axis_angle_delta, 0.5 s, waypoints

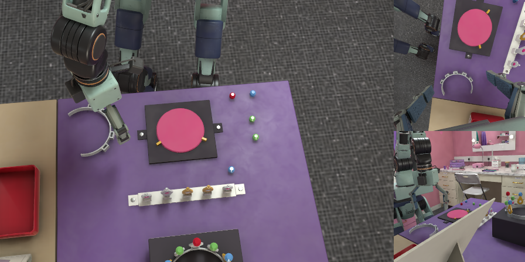R 498 -72 92, -1 1 -100, 78 62 0, 138. Camera 866 126 947, -38 0 -93, -11 99 4

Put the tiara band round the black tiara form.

position: 1.9 -6.2 -4.9; rotation: -0.03 -0.03 -1.00 10.8
